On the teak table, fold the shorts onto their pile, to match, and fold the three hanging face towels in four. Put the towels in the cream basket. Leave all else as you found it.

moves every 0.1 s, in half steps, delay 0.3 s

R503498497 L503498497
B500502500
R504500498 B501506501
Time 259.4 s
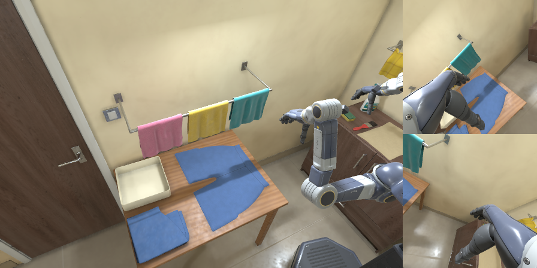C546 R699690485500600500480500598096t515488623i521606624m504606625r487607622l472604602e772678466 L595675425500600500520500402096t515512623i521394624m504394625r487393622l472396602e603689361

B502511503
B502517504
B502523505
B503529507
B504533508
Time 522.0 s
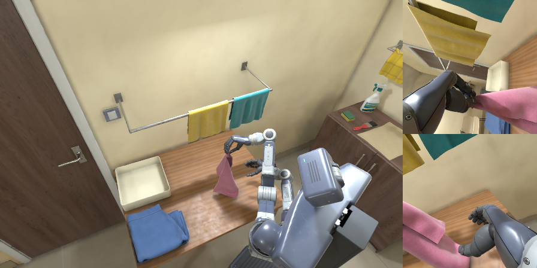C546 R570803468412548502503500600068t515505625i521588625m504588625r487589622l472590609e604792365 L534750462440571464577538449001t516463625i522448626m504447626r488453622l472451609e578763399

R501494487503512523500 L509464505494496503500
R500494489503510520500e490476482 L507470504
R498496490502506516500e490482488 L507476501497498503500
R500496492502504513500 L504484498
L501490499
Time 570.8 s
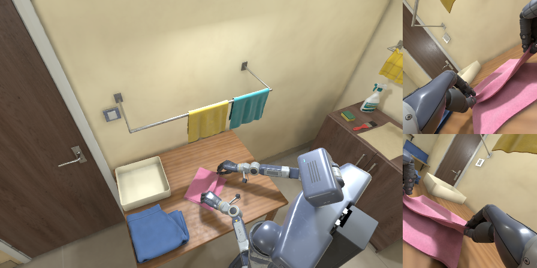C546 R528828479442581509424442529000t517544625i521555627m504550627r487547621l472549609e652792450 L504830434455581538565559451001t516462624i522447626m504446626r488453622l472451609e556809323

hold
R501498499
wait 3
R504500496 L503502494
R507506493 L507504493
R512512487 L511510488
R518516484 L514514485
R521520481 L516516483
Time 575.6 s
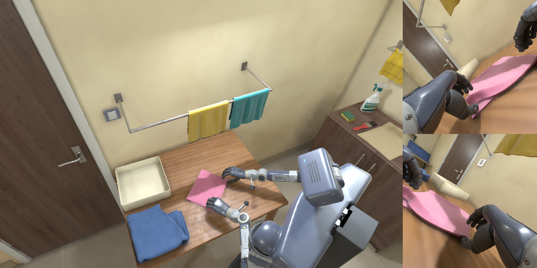C546 R539834471442581509424442529034t515523624i521571625m504571625r487571621l472573609e663791444 L515834426455581538564559451033t515477624i521429625m504429625r487428621l472427609e550807314

R505490494500502497500t500487500i500513500m500513500r500513500l500513500 L507494496503494497500t500513500i500487500m500487500r500487500l500487500
R508484491497504494500t500481500i500519500m500518500r500519500l501515499 L513492493503490494500t500519500i500482500m500482500r500485501l501484499
R510476493497506492500i500514500m500514500l501511499 L518488490503486491500i500486500m500486500r500486500
R510468495497508489500 L519482488501484490500
R508462497495508487500 L518478490501484487500l500498500
R504458498493510487500m500501500l500502499 L511472494498488487500
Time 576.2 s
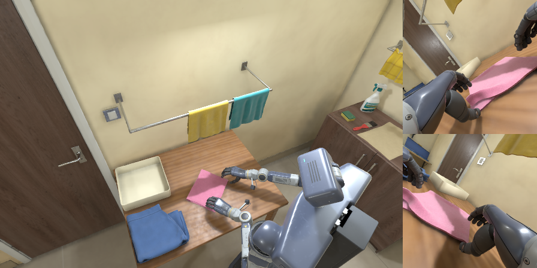C546 R540832470445583509423445532064t515508625i521587625m504586626r487587622l473588609e663796436 L517833425456582537569557456064t515492625i521413625m504414625r487415622l472412609e550807315

R500458500493512485500 L504470496497494489500r500499500l500498499
R497458500493512485500 L497466500495498487500
R499460499493510485500 L490462502493502487500
R497460500491510486500l499503499 L482458505493504487500l500501501
R496458502493512487500 L476454508493506485500
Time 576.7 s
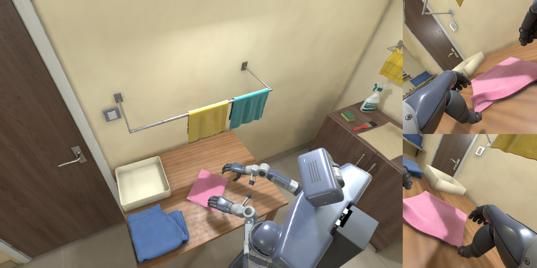C546 R542822470456590509420457542073t515503624i521590625m504590625r487591621l473590609e653806419 L520827423462587531579548463073t515497624i521410625m504409625r487409622l473408608e552808319

R492456503493512487500 L471450511493510485500l500501500
R490454505493512487500 L464446512493514485500l500499500
R487454505493512487500 L458446515491516483500
R486458506494512489500 L454446517490518485500
R486464506494510492500 L454450517491520486500
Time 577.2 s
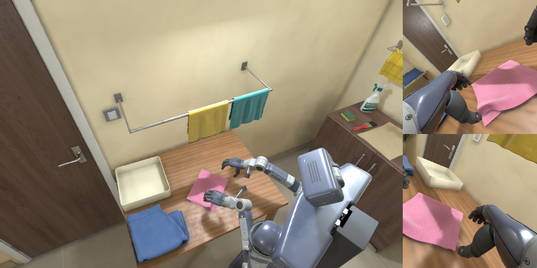C546 R541811470469595506421471554073t515503624i521590625m504590625r487591621l473591609e645805429 L515815425476593527582534455073t515497624i521410625m504409625r487409622l473409608e557810327

R489470506493508493500 L461458515493518490500
R492480503 L472470509496514493500e500484569
R496486502498502496500 L485482505496508496500
L494490500499504499500
R500496497 L499496499
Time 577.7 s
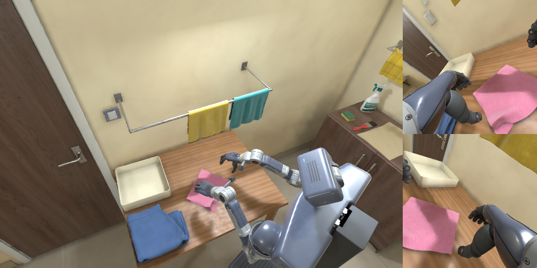C546 R538802473478598502424482563073t515503624i521590625m504590625r487591621l473591609e637797446 L503802430493597521577519439073t515497624i521410625m504409625r487409622l473407608e560808350

hold
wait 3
R501500499
hold
R501500499
hold
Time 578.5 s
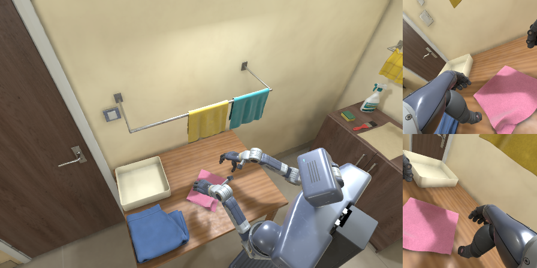C546 R537801473480598501424483563073t515503624i521590625m504590625r487591621l473591609e635795449 L502801431495598520576517437073t515497624i521410625m504409625r487409622l473407608e560806356

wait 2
B501504498
B504512494
B508522488
B512531484
B515539480
B518546476
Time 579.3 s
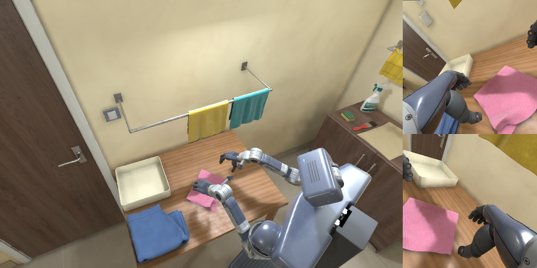C546 R537801473479598501425483564073t515503624i521590625m504590625r487591621l473591609e634795448 L502801431494598520575518437073t515497624i521410625m504409625r487409622l473407608e558806355

B520551472
B522556470
B523560468
B525563467
B525564466
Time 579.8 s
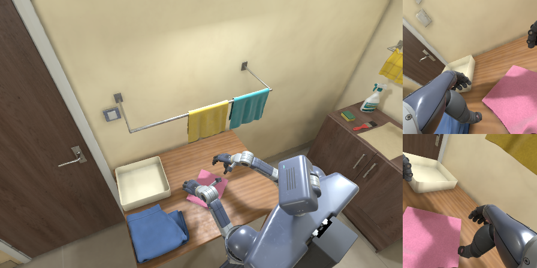C546 R524801469480598503430483569073t515503624i521590625m504590625r487591621l473591609e619795437 L485801430496598521570517431073t515497624i521410625m504409625r487409622l473407608e536806351

B525564466
B525562467
B524559469
B521555471
B519550473
